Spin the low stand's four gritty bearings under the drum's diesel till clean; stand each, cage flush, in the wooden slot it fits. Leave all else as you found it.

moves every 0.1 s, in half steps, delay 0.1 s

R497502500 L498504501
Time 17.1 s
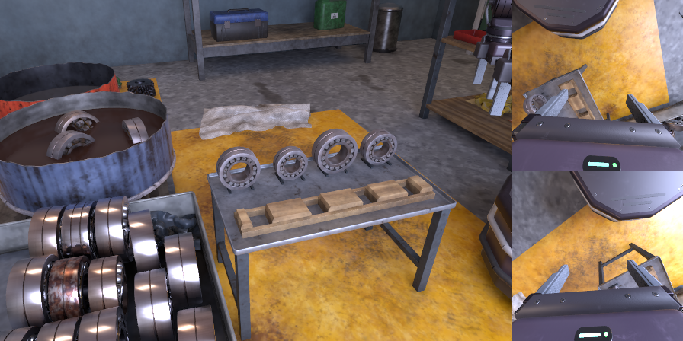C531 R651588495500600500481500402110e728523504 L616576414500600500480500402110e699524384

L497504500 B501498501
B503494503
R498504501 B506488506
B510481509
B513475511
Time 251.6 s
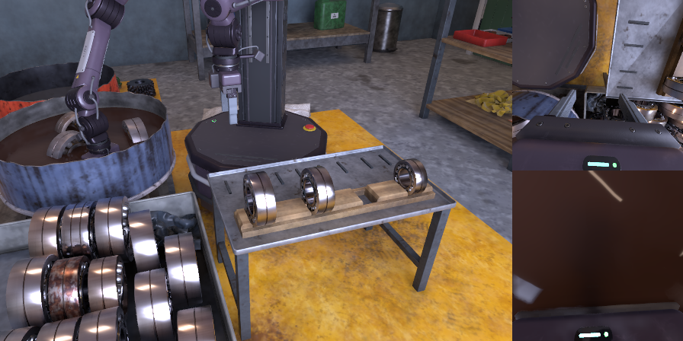C531 R377669507500600499540501592029e385543555 L480601487500600500528500404080e542506461

R505518512501386502500
R505518512501388502500
R503518513501388502500
R503518513501388502500
R503518513501388502500
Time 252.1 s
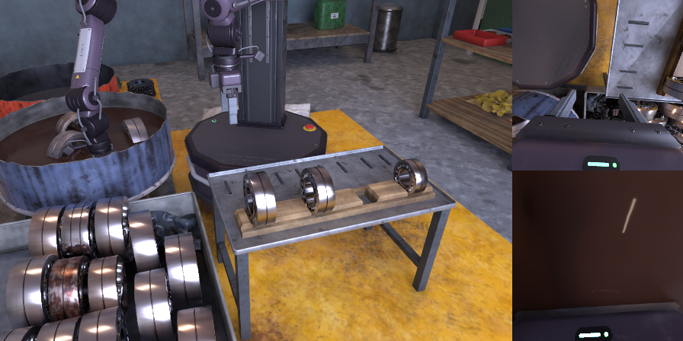C531 R378669506500600499433501574029e381538548 L480601487500600500528500404080e542506461

R502518514501386502500
R502518514501386502500
R499518514501408502500
R499518514501452502500
hold
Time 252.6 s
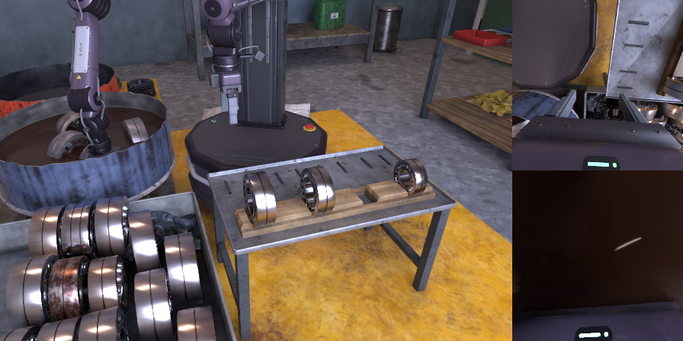C531 R378669506501600500400501491029e380535544 L480601487500600500528500404080e542506461

hold
hold
R499518514501544502500
R499518514501592502500
R499518514501610502500
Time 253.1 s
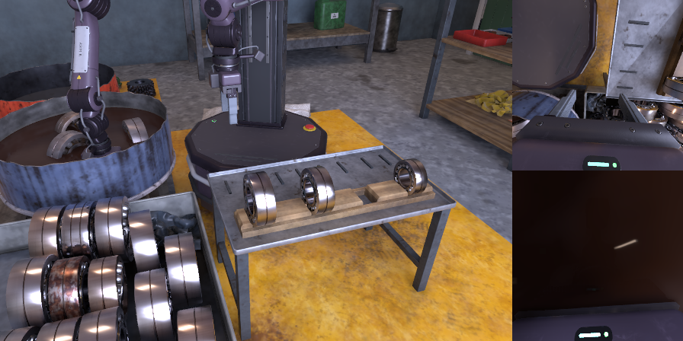C531 R378669506501600499401501512029e380536546 L480601487500600500528500404080e542506461

R502518514501612502500e510516518
R502518514501612502500
R502518514501612502500
R503518513501612502500
R503518513500612500500
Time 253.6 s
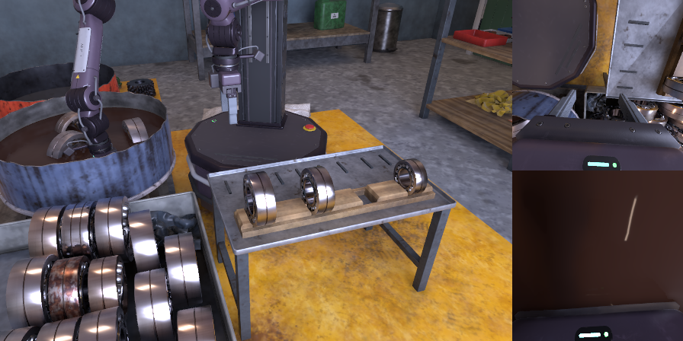C531 R378669507500600499460501592029e382539551 L480601487500600500528500404080e542506461

R504518510500612500500
R504518510500612500500
R504518510500612500500
R502518509500612500500
R502518509500612500500
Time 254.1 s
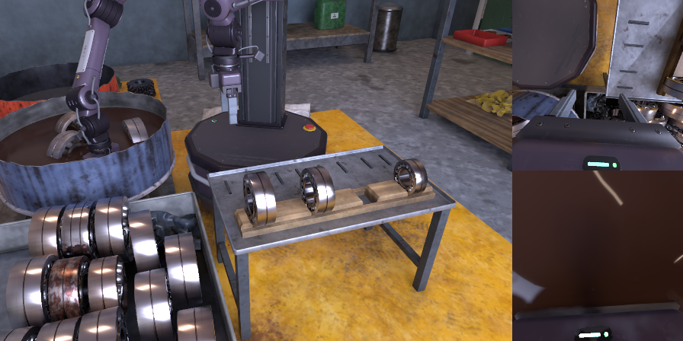C531 R378669507499600500559500581029e386544557 L480601487500600500528500404080e542506461

R502518509500612500500
R504518507500612500500
R504518507500612500500
R502518506500612500500
R501516507498612501500
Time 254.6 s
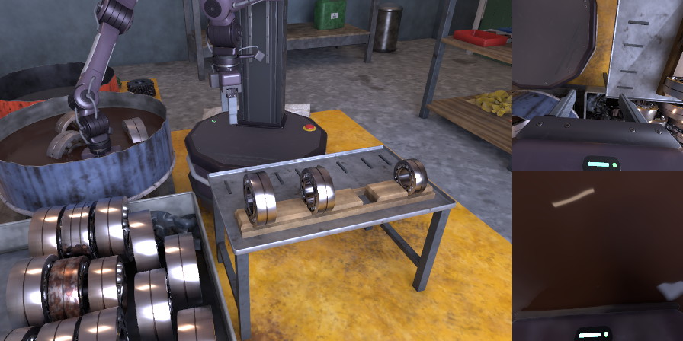C531 R378669507500600500600500490029e393550562 L480601487500600500528500404080e542506461

R502516509498612501500
R504516507498614501500
R504516507498614501500
R504516507498598501500e536520508
R504516507498520501500
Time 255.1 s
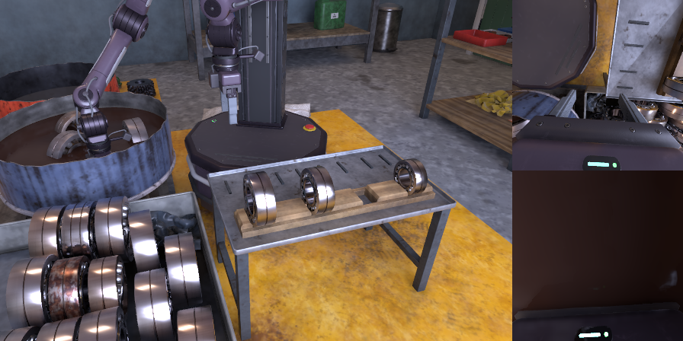C531 R378669507500600500542500409029e403556566 L480601487500600500528500404080e542506461

R504516507498438501500
R502516506498400501500
R504516507498392501500
R504516507498392501500
R502516509500392500500
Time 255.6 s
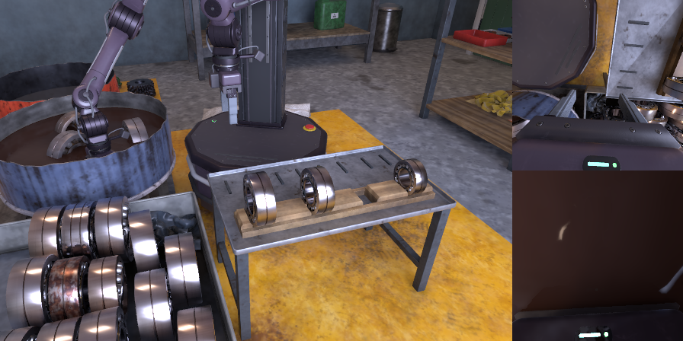C531 R378669507500600500587500452029e395551563 L480601487500600500528500404080e542506461

R505516509500390500500
R505512509500398500500
R505492509500436500500
R505466509500476500500
R503424503
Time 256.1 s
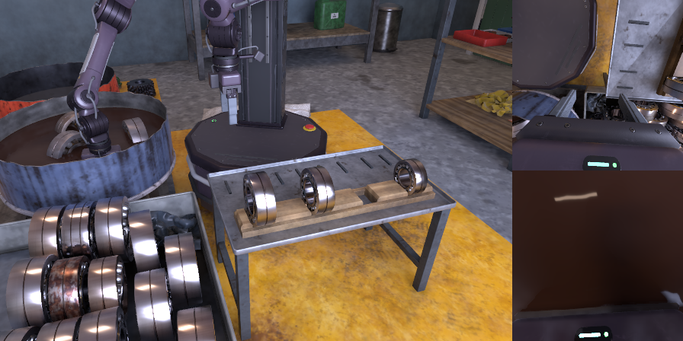C531 R378668508500600501596500528029e388546562 L479601487501600500528500404080e542506461

R499394498
R499386498
R500386500
R500384500e452424521
R499382498e455420512
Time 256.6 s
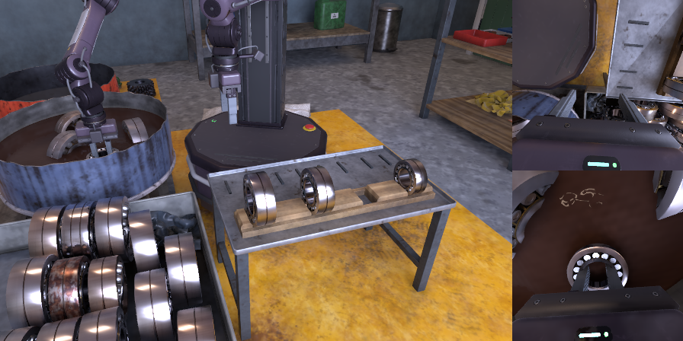C531 R378641508500600500596500528029e376529572 L480601487501600500528500404080e543506461

R499386498
R500396500
R501418502
R502442499
R502468499
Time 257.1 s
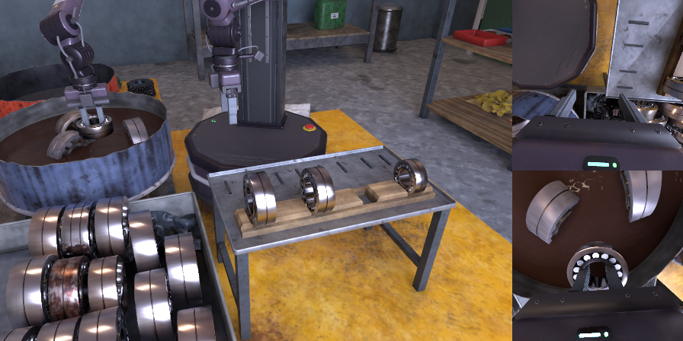C531 R378616508500600500596500528029e369513573 L480601487501600500528500404080e543506461

R500482500
hold
hold
hold
hold
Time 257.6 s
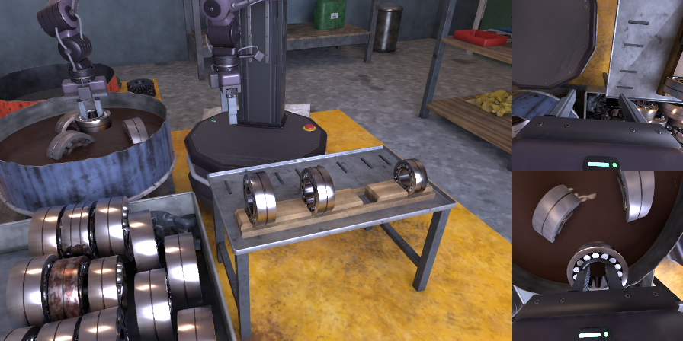C531 R378614508500600501596500528029e368511573 L480601487501600500528500404080e543506461

hold
hold
hold
hold
hold
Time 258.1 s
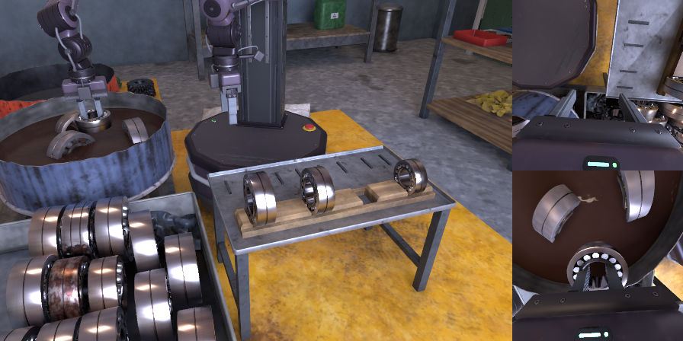C531 R378614508500600501596500528029e368511573 L480601487501600500528500404080e543506461

hold
hold
hold
hold
hold
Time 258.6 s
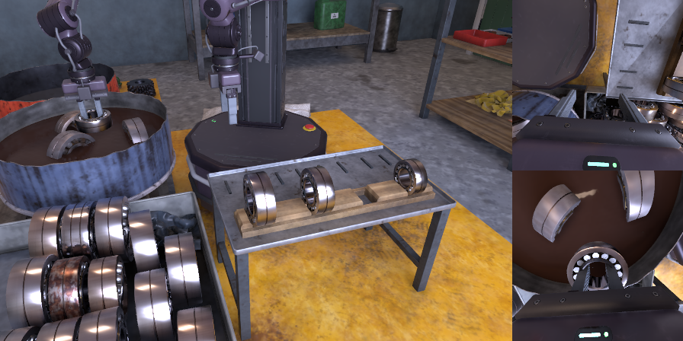C531 R378614508500600500596500528029e368511573 L480601487501600500528500404080e543506461

hold
hold
hold
hold
hold
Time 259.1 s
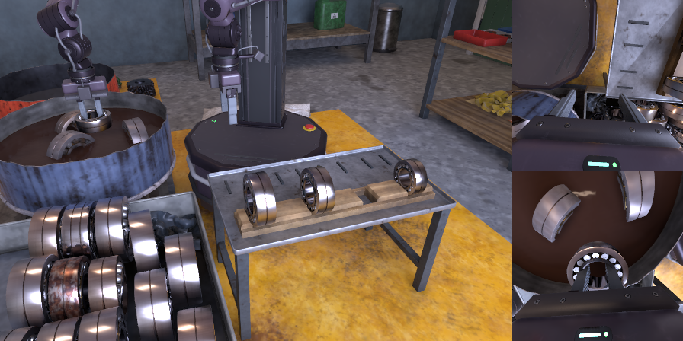C531 R378614508500600500596500528029e368511573 L480601487501600500528500404080e543506461

hold
hold
hold
hold
hold
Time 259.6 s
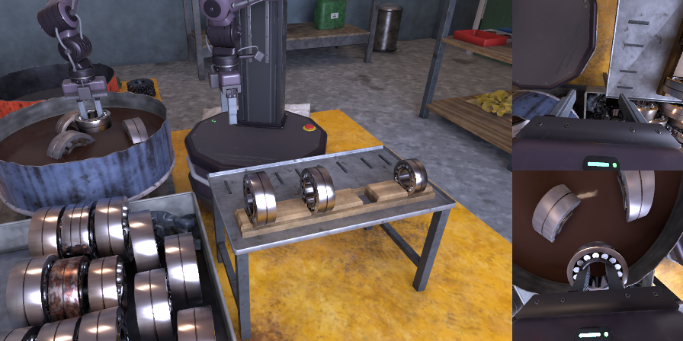C531 R378614508500600500596500528029e368511573 L480601487501600500528500404080e543506461

hold
hold
hold
hold
hold
